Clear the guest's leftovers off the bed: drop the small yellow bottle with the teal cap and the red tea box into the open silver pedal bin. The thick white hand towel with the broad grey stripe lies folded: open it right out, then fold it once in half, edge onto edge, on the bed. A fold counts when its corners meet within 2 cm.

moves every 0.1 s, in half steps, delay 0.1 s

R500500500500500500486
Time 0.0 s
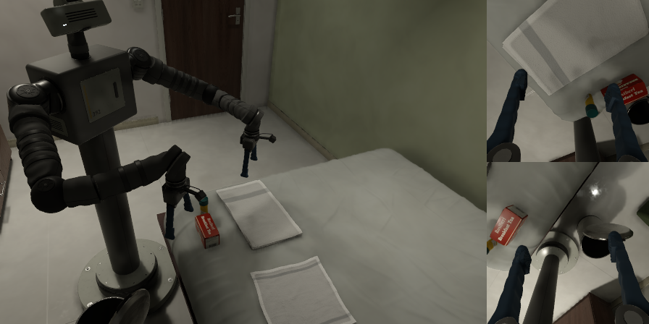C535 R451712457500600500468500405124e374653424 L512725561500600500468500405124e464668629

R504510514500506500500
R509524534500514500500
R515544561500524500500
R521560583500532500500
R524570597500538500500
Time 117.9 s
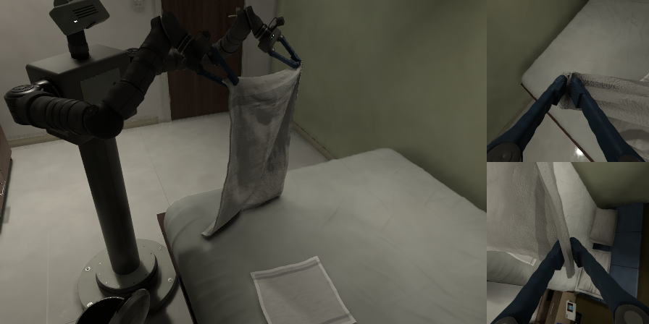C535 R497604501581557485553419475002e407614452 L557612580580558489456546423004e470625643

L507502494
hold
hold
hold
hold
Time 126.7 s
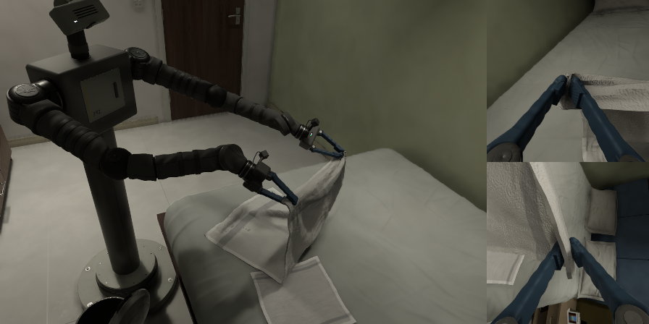C535 R545681455584546472540412476002e408651458 L604686536589535471457548423004e473656596

R446424542 L429416554503494512500
R443418544503494503500 L421408558503494514500
R439414547501494504500 L420404560503494514500
R439410547501494504500 L418402561503494514500
R437410548501494504500 L420404560501494514500
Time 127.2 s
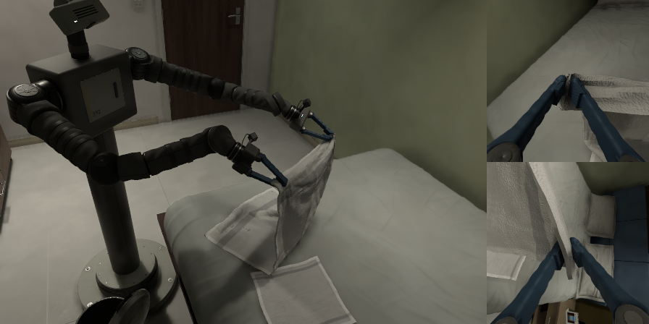C535 R534665463585547476542412476002e402649447 L589668547587542476456545422004e473654622

R437410548501494504500 L418404561501494514500
R437412548501494504500 L420404560501494514500e493454567
R438412550503494503500 L420404560503494514500
R438412550503494505500 L420406560503494514500
R437414548503494505500 L421410558505496513500
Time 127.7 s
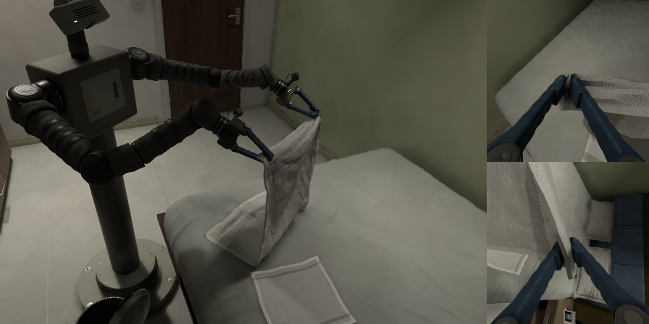C535 R523650472585549480544413477002e400645443 L575651557585549479456543421004e471648633

R439416547501496506500e504450491 L425412557505496511500
R439420547501496506500 L427414556506496509500
R441424547501498506500 L427416554506496507500
R441428545504498507500 L427418554508496506500
R441428545 L427418554506496507500
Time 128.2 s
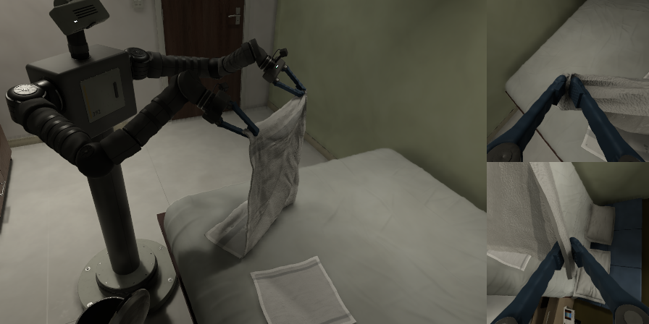C535 R511633481584552483548415477002e400636441 L560634569582555483455542421004e470639642

R441428545504500507500 L427418554506496507500
R439430547502500508500 L427418554506496507500
R439430547502500508500 L429420554508496508500
R441432545502500508500 L432424551508496508500
R442436543504500507500 L442434543
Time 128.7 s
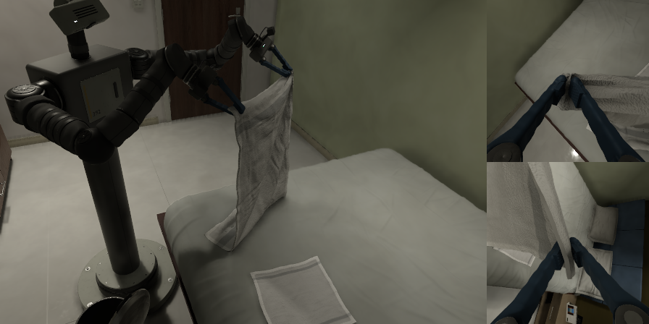C535 R499619490582556485551418475002e402625442 L546618579580559487455544422004e468630649

R446440540504500507500 L451444536505498505500
R453446536504500507500 L458452531
R460454530 L461456528505498503500
R465460527 L463456527
R467464524501500504500 L465458525
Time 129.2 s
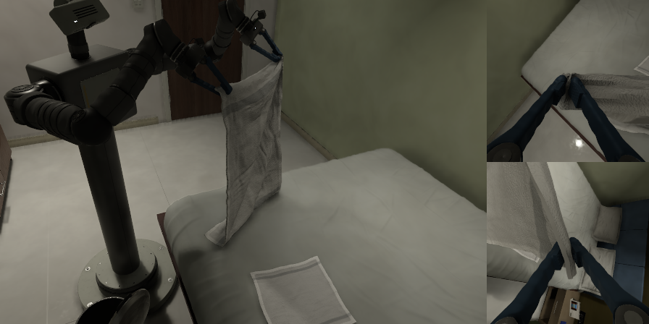C535 R489608498579559486555421474002e402611444 L536607586578562490454545423004e466622652

R468466522 L465458525502498501500
R469464524501500504500 L463458525504498501500
R471464523 L463458525504498501500
R470464521 L463458525505498503500
R470466521501500504500 L465458525
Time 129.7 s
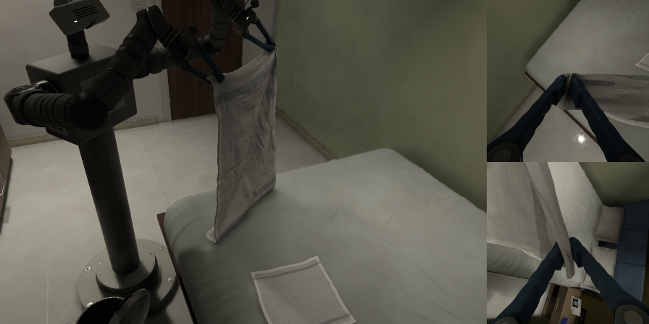C535 R482600503578561486556422473002e400600446 L528598592577563493455547424004e463615654

R472468519 L467460524502498501500
R479476515 L476470518502498501500
hold
hold
hold
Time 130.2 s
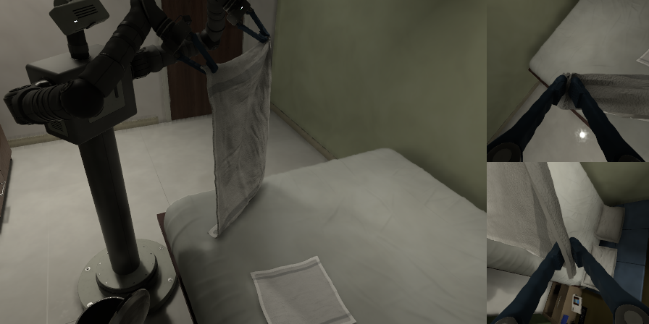C535 R477595506577562486558423473002e399594447 L523592595576564494455547424004e462610656

hold
hold
hold
hold
hold
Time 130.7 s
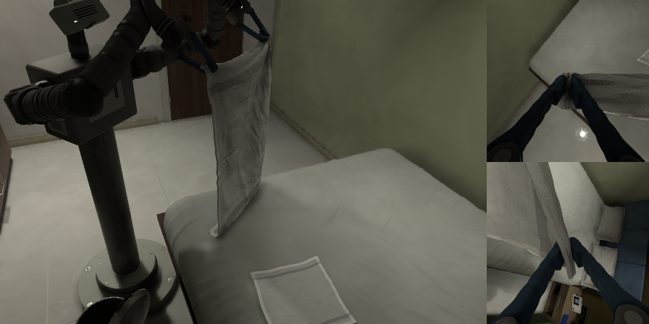C535 R477595506577562486558423473002e399594447 L523592596576565495455547424004e462610656

hold
hold
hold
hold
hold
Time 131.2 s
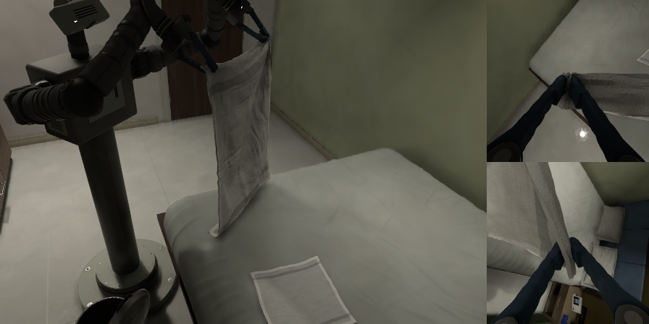C535 R477595506577562486558423473002e399594447 L523592595576565495455547424004e462610656

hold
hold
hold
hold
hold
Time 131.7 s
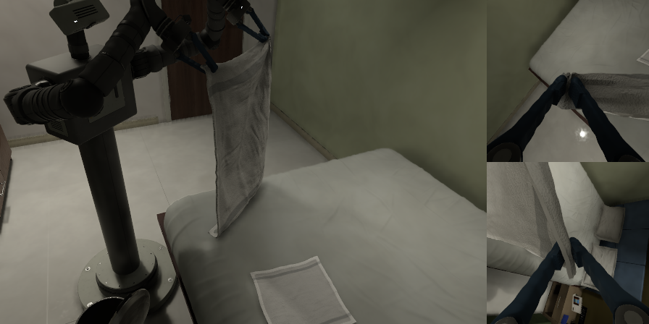C535 R477595506577562486558423473002e399594447 L523592595576565495455547424004e462610656

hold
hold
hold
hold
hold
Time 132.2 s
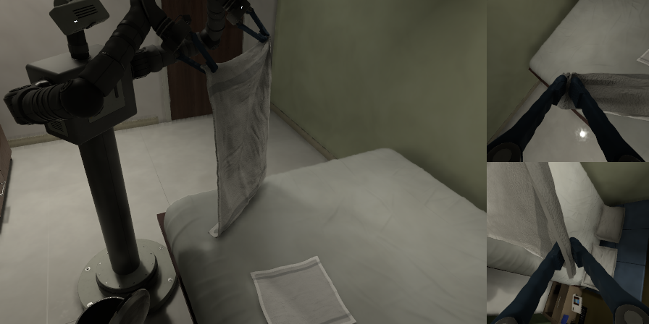C535 R477595506577562486558423473002e399594447 L523592595576565495455547424004e462610656

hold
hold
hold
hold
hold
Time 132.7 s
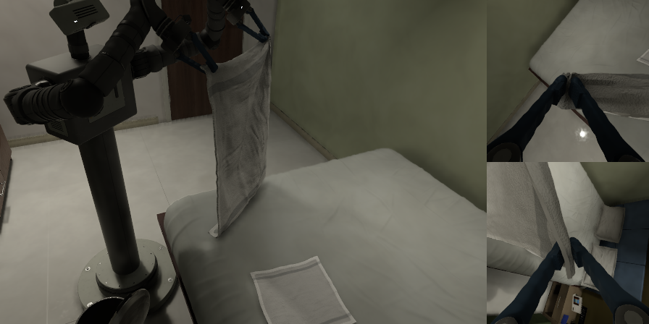C535 R477595506577562486558423473002e399594447 L523592595576565495455547424004e462610656

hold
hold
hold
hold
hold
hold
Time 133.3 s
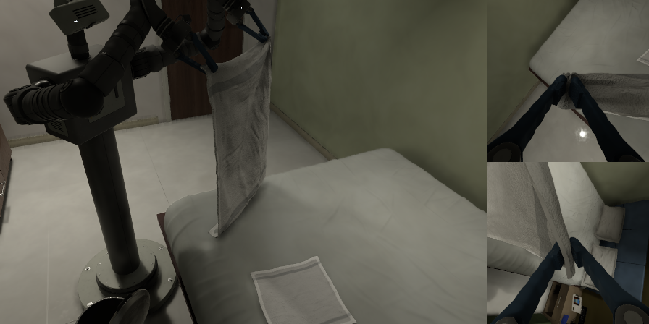C535 R477595506577562486558423473002e399594447 L523592595576565495455547424004e462610656

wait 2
R506502501e507512504 L512512497500500498500
R513504503500498498500 L525526494
R520508506 L537538491499500496500
R520508508499498496500 L541542490
R520508508 L541542490499498496500
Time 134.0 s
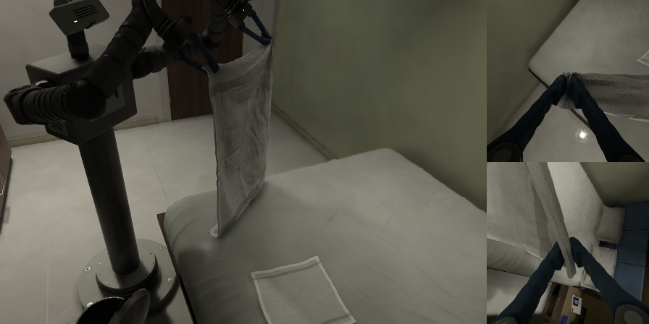C535 R479596507577562486558423473002e400596448 L526595595576564494455547424004e463613655

R520508506499498496500 L541542490497498497500
R521510503 L541542490
R521510501499498496500 L541540490497500497500
R526516498 L543540490
R533526492499500496500 L546544487497500497500
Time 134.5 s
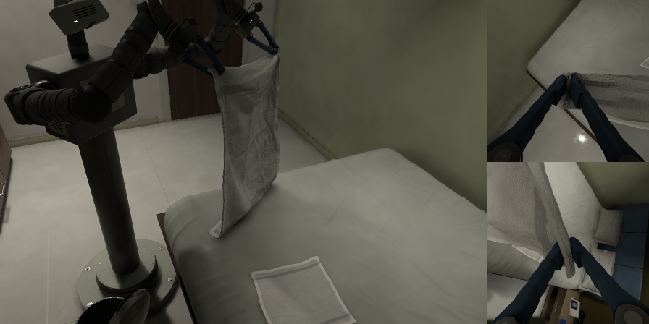C535 R483597508578561487556421474002e403599450 L534603593578563494456547423004e464619655

R548540485499500496500 L555552481497500495500
R560556477497500495500 L566560474496500493500e510548483
R572566473497500495500 L577568469496502493500
R575572470496500493500 L582572466496502493500
R577572467 L584576464496502493500
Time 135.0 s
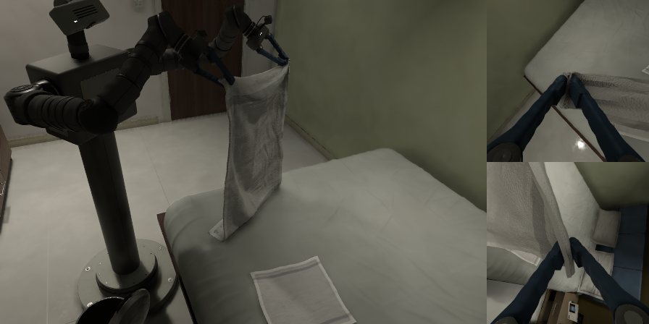C535 R493606505580559487555420475002e406609450 L545613589579561492457546423004e466627652

R576574465496500493500 L586576463496500493500
R578574463498500492500 L585576459494500493500
R577576461498500492500 L585578459494502493500
R578580457498500492500 L582580458494502491500
R582584454496500493500 L584580455493502489500
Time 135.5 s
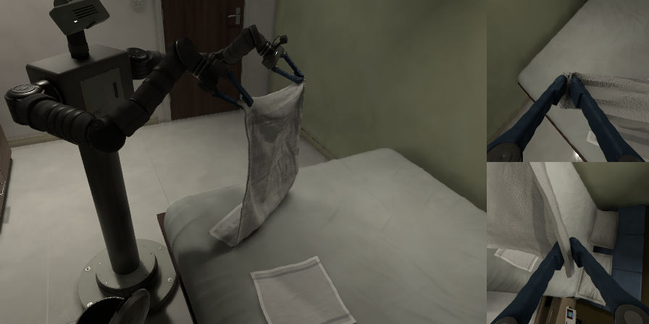C535 R508620498582556486552418476002e408624451 L562629581581558489457545422004e469636646

R583588451 L585582451493502487500
R582588448496500493500 L584584447492502485500
R580588446 L584586445492502483500
R580588446498498492500 L584586445492502483500
R578588447498498492500 L581588444492502483500
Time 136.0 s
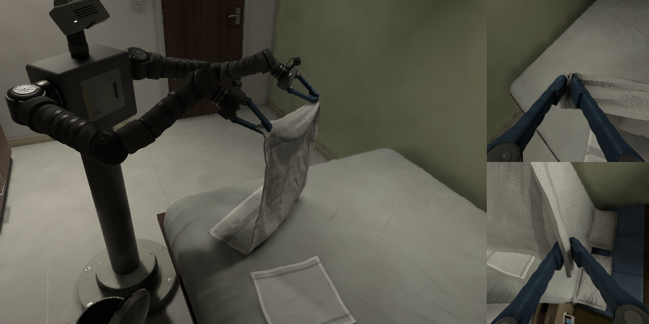C535 R526639487584552484549415478002e408636452 L580647570585550485459545420004e471647635

R578590447498498492500 L581586444492502483500
R574592449496500493500 L576588447492502485500
R570594450496500491500 L570586450493502487500
R565598454496500491500 L561586455493502489500
R561598455496500491500 L556586458493502489500
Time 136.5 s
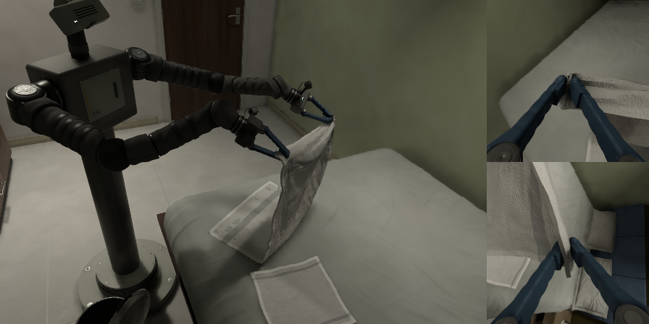C535 R540655478586549484546413480002e409642456 L594662561589542481462545419004e473653624

R559600455496500491500 L550586461494502491500
R556598458496500491500 L549588464496502491500
R550590461498500490500 L544582467496502493500
R542576467498500490500 L538572470496500493500
R528550479 L526548481
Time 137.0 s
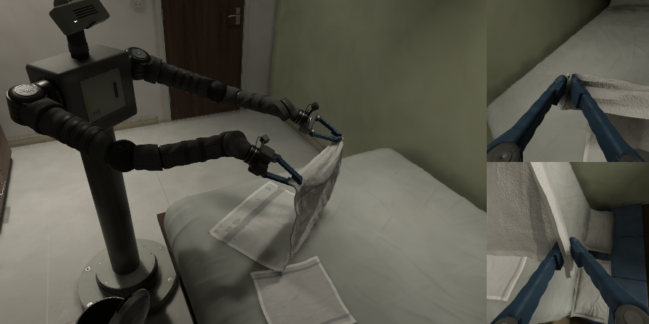C535 R551675469588544483541410482002e412648464 L605680553591537478463544418004e473656609

L514526490
hold
hold
L500500500
hold
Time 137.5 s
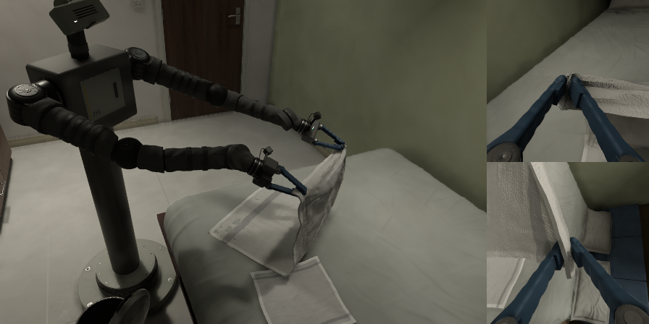C535 R555681467590541483538409483002e413649469 L608686551591534478464544418004e473656601

hold
hold
hold
hold
hold
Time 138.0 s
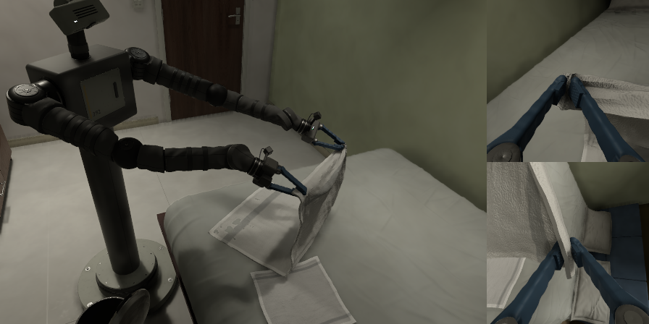C535 R555681467590541483538409483002e413649469 L608686551591534478464544418004e473656601

hold
hold
hold
hold
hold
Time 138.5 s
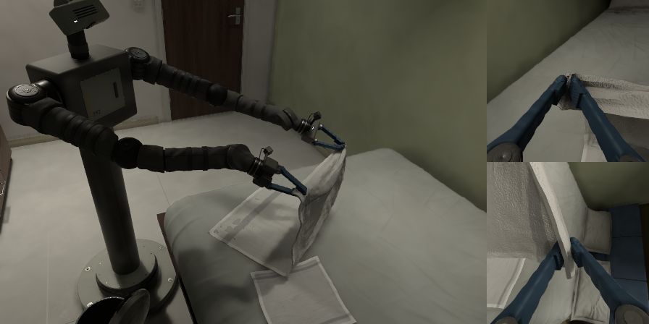C535 R555681467590541483538409483002e413649469 L608686551591534478464544418004e473656601

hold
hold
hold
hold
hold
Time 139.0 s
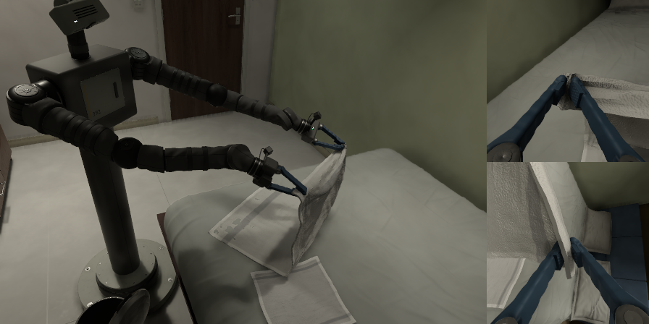C535 R555681467590541483538409483002e413649469 L608686551591534478464544418004e473656601

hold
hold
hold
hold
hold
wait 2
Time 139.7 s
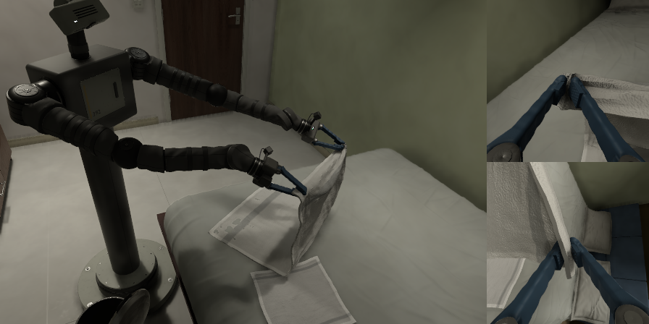C535 R555681467590541483538409483002e413649469 L608686551591534478464544418004e473656601

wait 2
R497532505500504498500 L494528510501500504500
R494566510497506497500 L484556518504500509500
R492600516496510493500 L476586528508498515500
R488614519496512491500 L471598532509498519500
R479620525496512491500 L467604533509498520500e492522520
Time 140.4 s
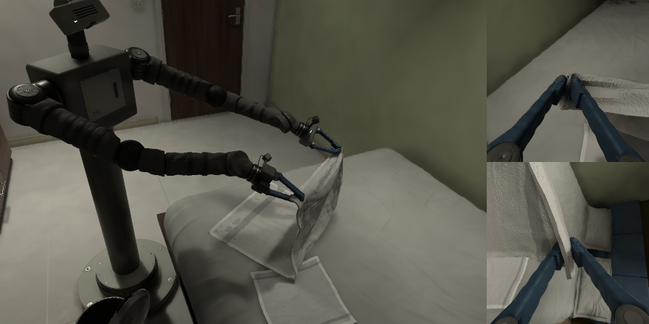C535 R554694469590538478535408482002e413655475 L605697554589541479461544419004e472660603

R471622532496510493500 L463606535509500520500
R456618541500510500500 L458606539509500522500
R443612553506508509500 L455606544510500524500
R428604560510508516500e462566486 L448606547509498529500
R417600565513508520500 L442606549510498533500
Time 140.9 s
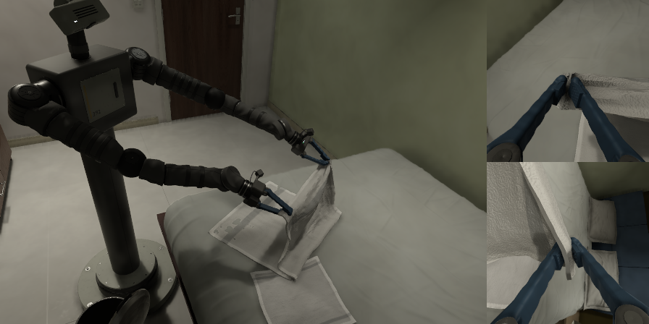C535 R547715476588538473534408480002e410666481 L598715561583553482456543421004e471663607

R412596570513506521500 L436604552510498535500
R408596571513506521500 L432604553510500535500
R408594571513506521500 L431602554510500535500
R408594571513506521500 L429602556510500535500
R408592573513506521500 L427600556511498537500
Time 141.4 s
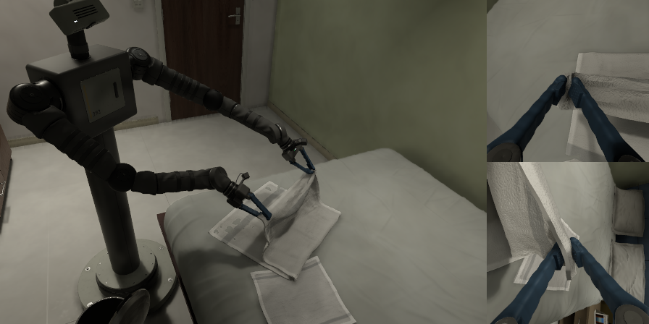C535 R529734489581552473545416470002e401680478 L586736571569571488448538424004e468668614

R408592573514506523500 L427598556509498537500
R407592574516506523500e460548524 L424594559509498537500
R405590576516506523500e461544526 L423590564508500535500
R403584577512506518500 L417584567508500533500
R402578579 L414578570507500529500
